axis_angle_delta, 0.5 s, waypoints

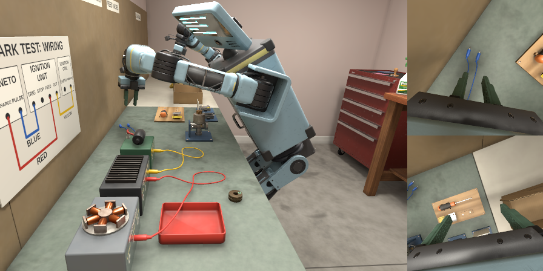R 403 -412 266, 30 -3 -95, -9 -100 0, 110. L 592 -40 130, 13 -7 -99, -89 -44 -9, 32. Base. Camera 347 1191 436, -8 -93 -35, -100 7 4

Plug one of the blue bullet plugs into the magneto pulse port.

right position: 0.0 0.0 0.0
left position: 1.6 -2.6 -7.8; rotation: -0.09 -0.18 -0.98 6.6
base: 0.0 0.0 0.0
